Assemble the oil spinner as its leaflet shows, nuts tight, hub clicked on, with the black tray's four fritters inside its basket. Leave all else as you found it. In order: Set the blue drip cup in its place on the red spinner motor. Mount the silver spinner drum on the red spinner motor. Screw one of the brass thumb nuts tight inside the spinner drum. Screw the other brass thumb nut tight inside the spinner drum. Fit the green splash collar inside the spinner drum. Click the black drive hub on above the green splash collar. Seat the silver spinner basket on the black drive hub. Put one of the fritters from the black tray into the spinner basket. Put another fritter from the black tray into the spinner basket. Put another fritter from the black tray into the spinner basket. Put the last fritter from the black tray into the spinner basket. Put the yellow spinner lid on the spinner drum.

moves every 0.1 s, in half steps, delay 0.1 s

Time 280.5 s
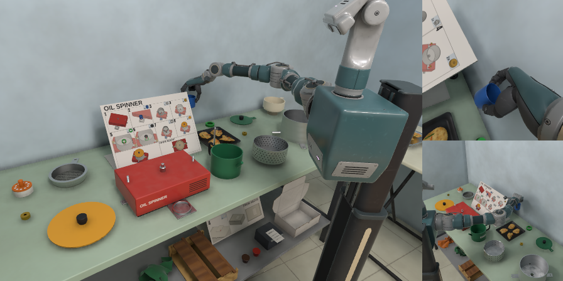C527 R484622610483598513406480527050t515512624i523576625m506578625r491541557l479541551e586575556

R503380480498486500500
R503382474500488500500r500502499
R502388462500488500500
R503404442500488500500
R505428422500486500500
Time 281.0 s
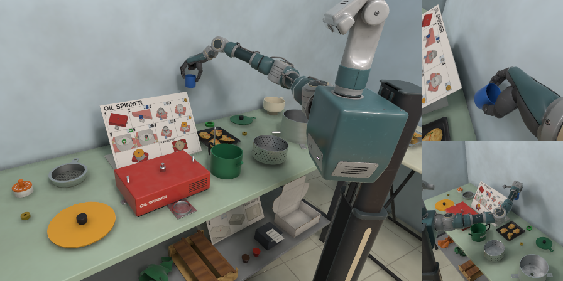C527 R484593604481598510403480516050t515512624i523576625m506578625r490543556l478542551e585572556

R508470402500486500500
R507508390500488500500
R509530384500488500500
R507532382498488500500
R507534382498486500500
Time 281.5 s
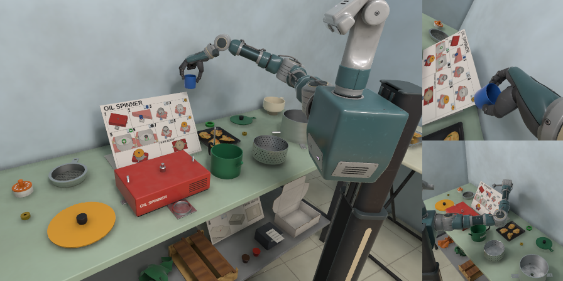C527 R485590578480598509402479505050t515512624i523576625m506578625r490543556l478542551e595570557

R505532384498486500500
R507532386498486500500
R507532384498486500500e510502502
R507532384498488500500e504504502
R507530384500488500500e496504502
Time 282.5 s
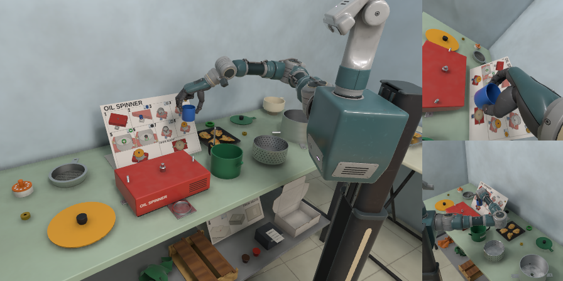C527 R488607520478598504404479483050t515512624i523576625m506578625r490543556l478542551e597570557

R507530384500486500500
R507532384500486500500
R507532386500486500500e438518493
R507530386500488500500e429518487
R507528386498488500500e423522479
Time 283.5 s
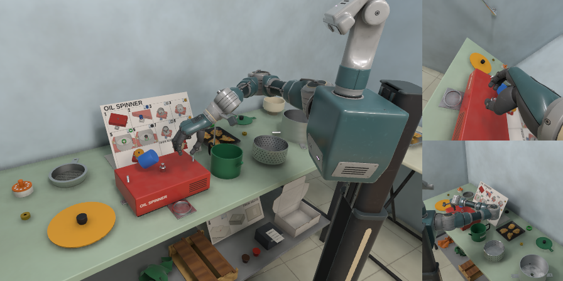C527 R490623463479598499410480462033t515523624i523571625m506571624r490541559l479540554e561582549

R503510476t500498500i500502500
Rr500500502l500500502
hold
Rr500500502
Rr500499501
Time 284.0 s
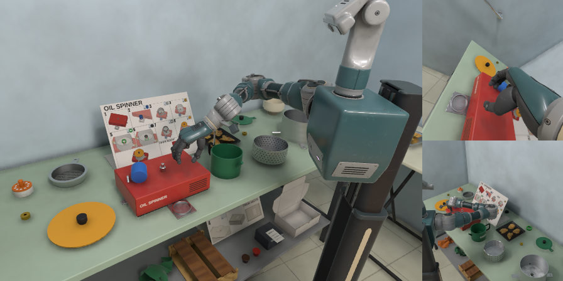C527 R490626458479598498410480460040t515520625i524574625m506574625r490541565l479539559e555586545

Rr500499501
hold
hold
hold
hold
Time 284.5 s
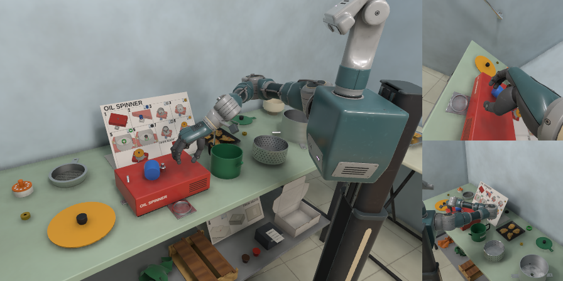C527 R490626458479598498410480460040t515520624i524574625m506574625r490540566l479540559e555586545

hold
hold
R486504507490502494500t500496500i500503500m500503500
R471508513479502487500t500491500i500509500m500509500
R457510522471504481500t500486500i500514500m500514500
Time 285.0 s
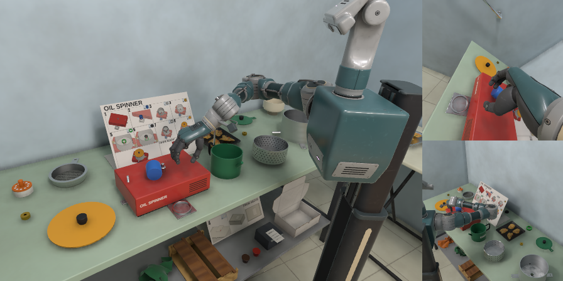C527 R488626458481598494410480462043t515518624i524576625m506576625r490540566l479540559e556586545

R453510524469504481500t500485500i500515500m500515500
R451510524467506481500
R451510524467506481500
R451510524467504479500
R451512524467504481500
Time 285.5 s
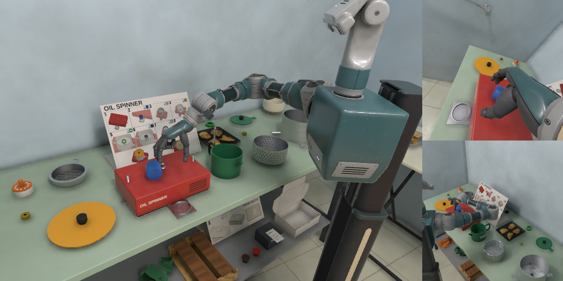C527 R477629464497595468406487470075t515502625i524592625m506592625r490540566l479540559e558586547

R451512524467506481500
R453512524469506481500
R453512522469504481500
R455512520469504481500
R461510518473504483500
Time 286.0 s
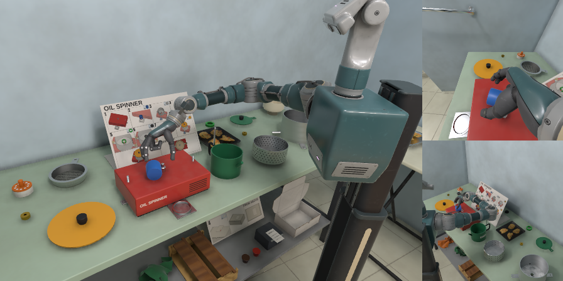C527 R464632469511581443403496476076t515501624i524592625m506592625r490540566l479540559e555590544

R473506513479504489500
R486504505488502495500
hold
R502500498
Re496494500
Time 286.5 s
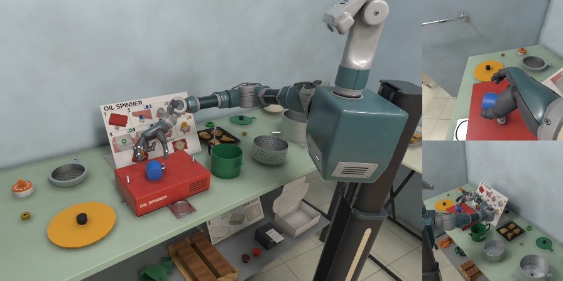C527 R459633471515572432402500478076t515501624i524592625m506592625r490540566l479540559e552595540

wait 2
R502498498
hold
R502498498500500498500
R500500500
R500500500500500500500
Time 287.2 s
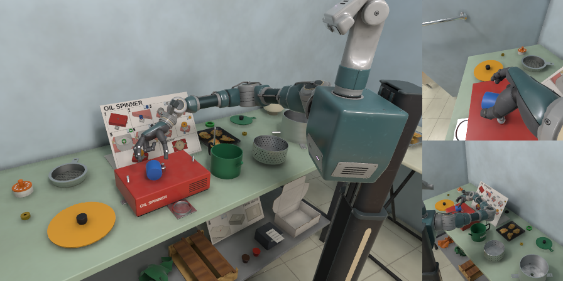C527 R459633472515572432402500478076t515501624i524592625m506592625r490540566l479540559e552593541

hold
hold
R504516496500498500500
R504534496500496500500
R504548496
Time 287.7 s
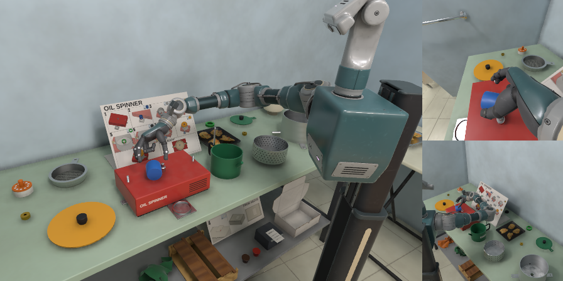C527 R459636472516572432403500477076t515501624i524592625m506592625r490540566l479540559e551594540

R504548498
R504542498
R504530496
R502516498
R502506498
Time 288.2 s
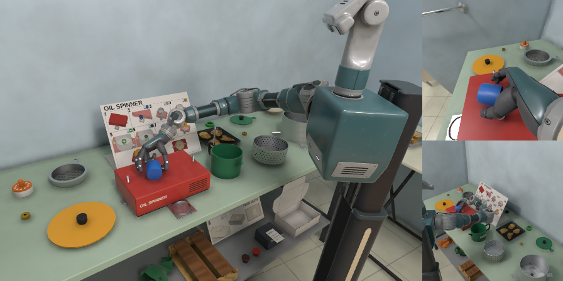C527 R459646472517572432403500476076t515501624i524592625m506592625r490540566l479540559e551600538

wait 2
Rt500505500i500495500m500494500
Rt500511500i500489500m500489500
Rt500512500i500488500m500488500
Rt500511500i500488500m500488500
Rt500510500i500494500m500495500
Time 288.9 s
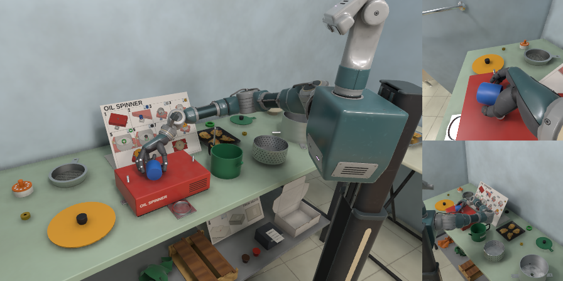C527 R459646472517572433403500476058t515510625i524583625m506583625r490540566l479540559e551600538

Rt500499500i500500499m500499500
Rt500505499i500498499m500498499r500500499
Rt501511498i499495499m500494498r500500497l500500497
Rt501515498i499492500m500492498
Rr500500497
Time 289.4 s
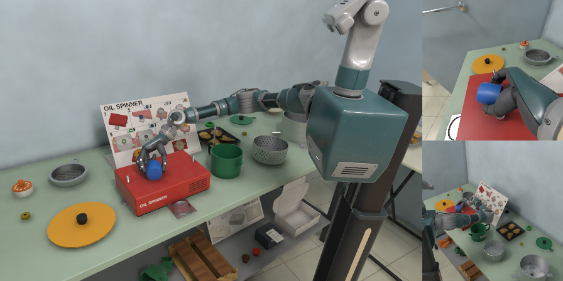C527 R459646472517572433403500476051t515513624i524580625m507579625r490540565l479540559e551600538

R502492498t501516498i499491499m499491498r500500497l501501498
R502478498r500500497l501501498
R504464496504500504500r500500497l501501498
R508458494512498505500i500492499m500492499r500500497l500500498
R511458487520496509500
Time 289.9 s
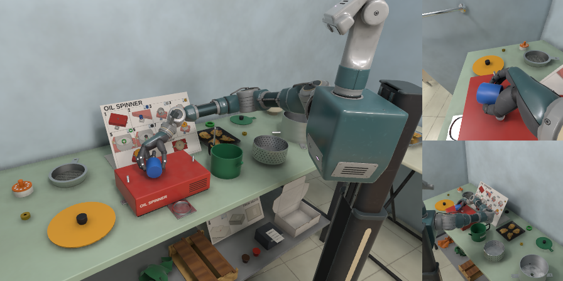C527 R459643472516573433403500476050t515513624i523578625m506578625r490540560l479541555e551598539

R515462483529494513500r500501497l500500498e497456512
R519468479533494515500
R523474477535494515500
R527480475535494513500t500517498r499501499l500501499
R529486473535494515500
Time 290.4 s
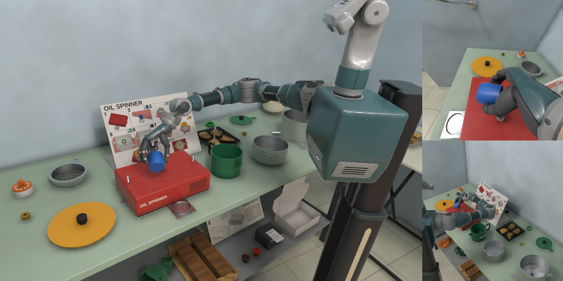C527 R463635469510588453404496472050t515513624i524578625m506578625r491541557l479541552e551588542

R529492471533492515500
R531496471533492515500r500502499
R531496471533494515500
R531498471535494515500
R529498471535494515500
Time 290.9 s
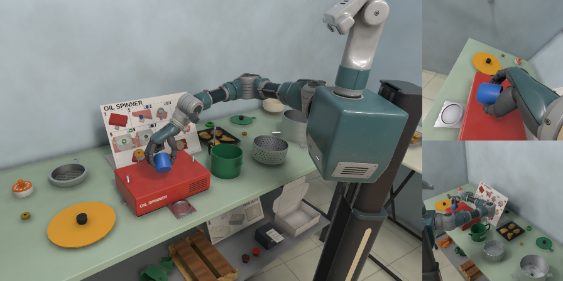C527 R469633463500598481407493465050t515513624i524578625m506578625r490543556l478542551e549584541

R529500471535494515500e475492483
R531500473533494515500
R531500473533494515500
R531500473535494513500
R531502471535494513500
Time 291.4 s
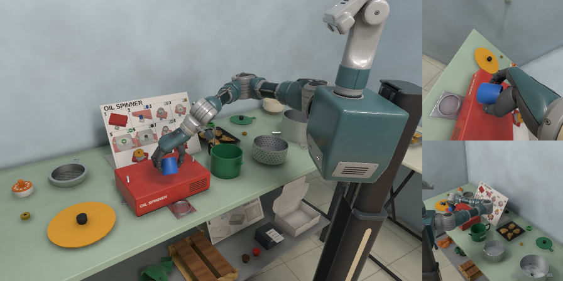C527 R476634458488599509409493458050t515513624i524578625m506578625r490543556l478542551e543583537

R531502471535494515500t502517498i499492499
R531502471535494515500
R531504473535494515500
R529506473533494515500e460500454
R529510473533494515500
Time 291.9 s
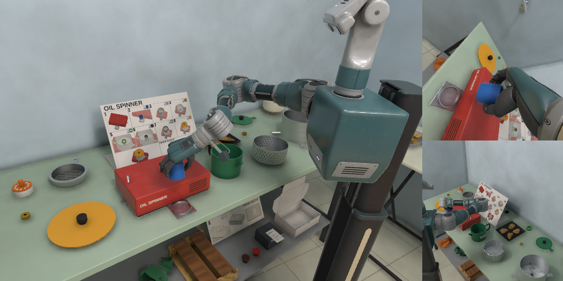C527 R483634452475589537412495452050t515513624i524578625m506578625r490543556l478542551e533584527

R529514475535494515500
R529524475533494513500
R525534477528494511500
R521550481518496507500
R515570487510498504500e493534472
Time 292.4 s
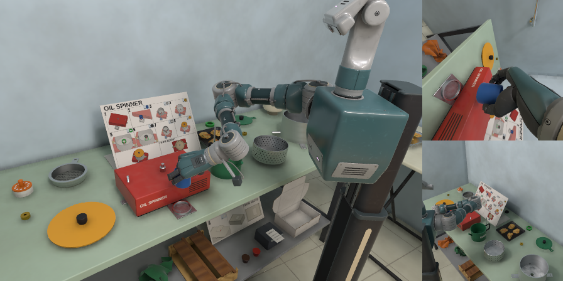C527 R489638447463573558416499447050t515513624i524578625m506578625r490543556l478542551e524587514

R510580494
R504578498
R502564498
R502546498
R502528498
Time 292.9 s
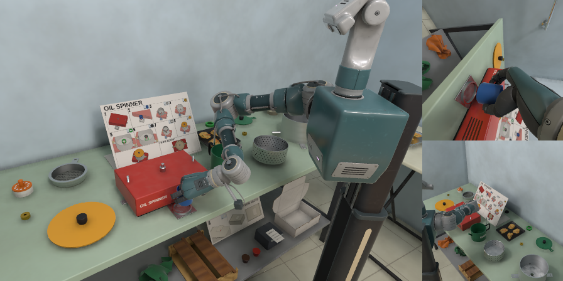C527 R490656446461569561416500446050t515513624i524578625m506578625r490543556l478542551e524597509

R502514498
hold
hold
hold
R496504508498500500500
R489512519496500500500e507490520
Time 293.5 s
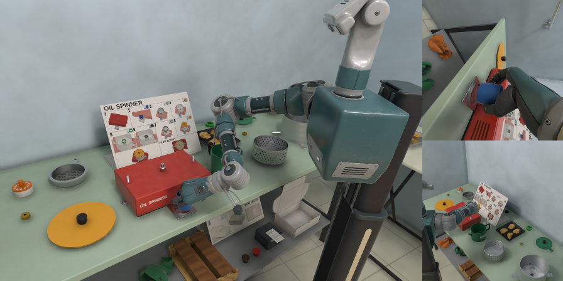C527 R490660446461569561416500446050t515513624i524578625m506578625r490543556l478542551e525599508

R487522523e509494522
R489528517498500500500
R496528508
R500522502
R502512498
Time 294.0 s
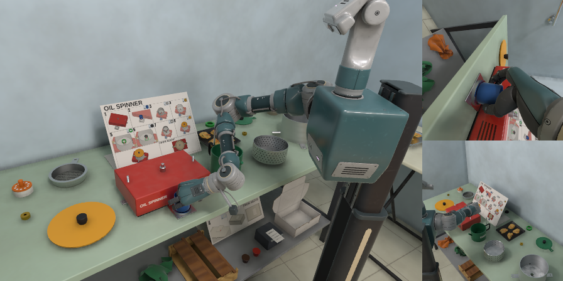C527 R488666450461571559416499446050t515513624i524578625m506578625r490543556l478542551e527600512

R502504498
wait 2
Rt500508499i500496500m500496499
Rt501500500i500499500m500499500
Rt500499500i500501500m500501500
Rt500499500i500502500m500502500
Rt500499500i500503500m500503500
Rt500498500i500503500m500503500
Rt500492500i500508500m500508500r500499504l500499502
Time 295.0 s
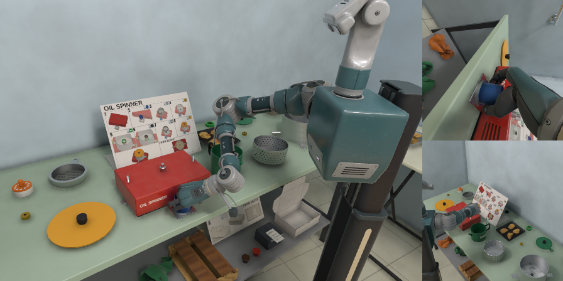C527 R488667450461571559416499446055t515511624i524581625m506581626r490543556l478542551e527601511

Rt500490500i500511500m500511500l500498505
Rr500498507l500499504
Rt500496500
Rr500500503l500500502
Rr500500502
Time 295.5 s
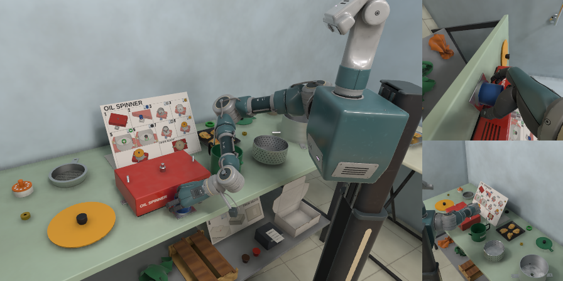C527 R488667450461571559416499446076t515501624i524592625m506592625r490541563l478540556e527601511

Rr500500502
Rl501500502
R502498498r500500502
R502496498r500499501
R502488498l500499501
R502476498
R502458498500502500500
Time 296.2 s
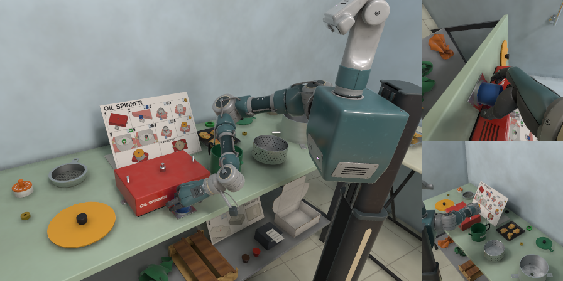C527 R488666450461571559416499446076t515501624i524592625m506592625r490540566l479539559e527600512

R500440500e494468510
R502426510498510504500e495464514
R505420528496524510500e499470514
R508424548495534514500
R511432564495538514500
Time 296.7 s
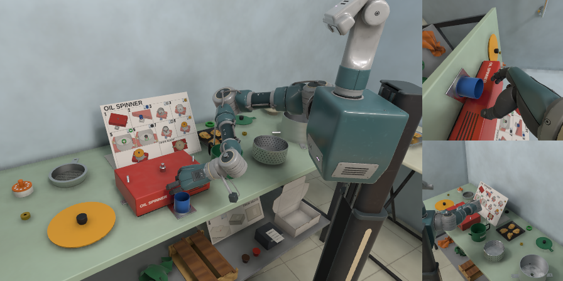C527 R488650454465571562411494455076t515501624i524592625m506592625r490540566l478539559e526594514

R511440574495538516500
R513448579495538516500e526484543
R514452581495538516500e530484545
R514456583495538516500e532480547
R514460583495536514500e522444537
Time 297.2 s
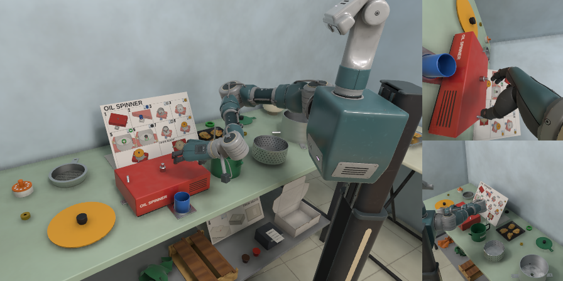C527 R491636474476571567403480487076t515501624i524592625m506592625r490540566l478539559e532590524

R514462581495536514500e509404530
R514462581495536514500e509390524
R514462583495536514500
R514462587495538514500
R516462589495538514500e537424526
